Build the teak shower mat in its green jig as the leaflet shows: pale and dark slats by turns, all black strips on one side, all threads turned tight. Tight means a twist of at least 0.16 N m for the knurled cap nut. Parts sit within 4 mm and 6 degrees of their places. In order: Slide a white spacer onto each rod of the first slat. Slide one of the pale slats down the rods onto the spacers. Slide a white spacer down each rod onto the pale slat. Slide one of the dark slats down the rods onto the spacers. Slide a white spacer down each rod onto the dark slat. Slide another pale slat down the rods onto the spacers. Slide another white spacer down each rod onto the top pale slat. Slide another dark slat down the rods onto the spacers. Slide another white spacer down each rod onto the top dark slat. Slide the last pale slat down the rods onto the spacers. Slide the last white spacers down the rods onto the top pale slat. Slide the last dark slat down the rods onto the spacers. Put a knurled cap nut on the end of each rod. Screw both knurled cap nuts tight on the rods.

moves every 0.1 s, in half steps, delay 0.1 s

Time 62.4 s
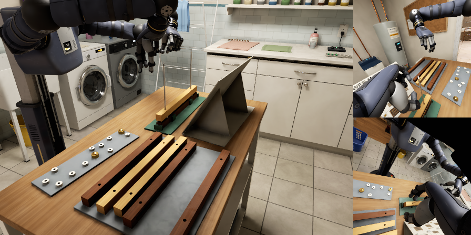C527 R475554448500600501451499587041t515519624i523575626m506574625r490540566l479539560e413511420 L489560512469586459456526586019t517477606i517429608m506457574r490460566l479461560e456554615

B500500489
R502500506 L502500506
hold
hold
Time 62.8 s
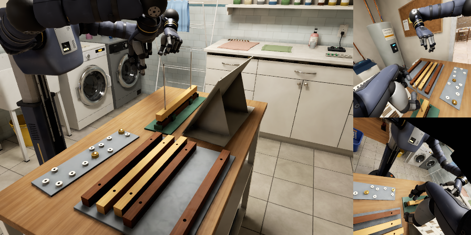C527 R472554445500600501454499589041t515519624i523575626m506574625r490540566l479539560e410511419 L488560508467585460459526588019t517477606i517429608m506457574r490460566l479461560e457554613

hold
hold
hold
Rt499495501i499507501m499493497
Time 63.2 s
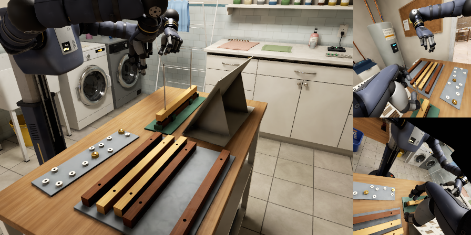C527 R473554445500600501454499589041t515519624i523575626m506574625r490540566l479539560e411511419 L488560508468585459459526587019t517477606i517429608m506457574r490460566l479461560e457554613

Rt499484501i496518501m499478483
Rt500475500i495523500m500471462
Rt500475498i494521498m500480461
Ri495514497m501493470
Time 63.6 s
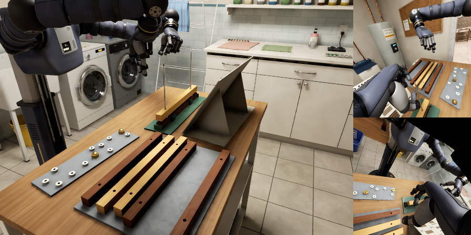C527 R473554445500600501454500589058t515498626i519596627m505547596r490540566l479539560e411511419 L488560508468585459459526587019t517477606i517429608m506457574r490460566l479461560e457554613

Rt500493498m501498488
Rm501499494
Rm500500497
hold
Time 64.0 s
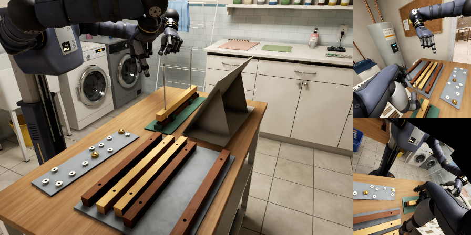C527 R473554445500600501454499589071t515488623i515605624m506543576r490540566l479539560e411511419 L488560508468585459459526587019t517477606i517429608m506457574r490460566l479461560e457554613

hold
R497506510501508502500t500506501i500493501
R494516522501518502500t500512501i500488501
R489530541502532504500t500514501i500488501
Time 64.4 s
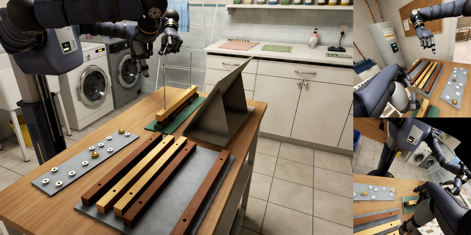C527 R472556448499600501460499592061t515494624i515597626m506544575r490540566l479539560e409512418 L488560508467585459459526587019t517477606i517429608m506457574r490460566l479461560e457554613

R483540559503546507500t500512497i500493498
R478550572504558509500t500511491i500491489e457508468
R475558582506564508500t501513483i501489483
R475560586506566508500i501490485e457524468
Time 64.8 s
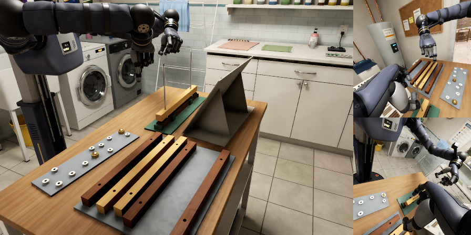C527 R468567463494600504500496600036t516511616i516581616m506544574r490540566l479539560e401514411 L488560508467585459459526587019t517477606i517429608m506457574r490460566l479461560e457554613

R475560586504568509500t501511491i501491492
R477560585504570509500t499502499i499499500
R476558583506568508500t500510497i501491496m500500497r500500498l500500498
R477550574505558507500t501503499i501496499m500499500r500499500l501500500e502466510
